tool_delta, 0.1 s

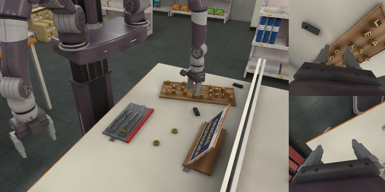R -361 577 567, 0 100 1, 69 -1 73, 94. L 243 688 1046, -2 100 0, -41 0 91, 51. Base. Camera 751, -1 57 82, 100 2 0

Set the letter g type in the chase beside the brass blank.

R500500500 L479505506500499486500 B500500500
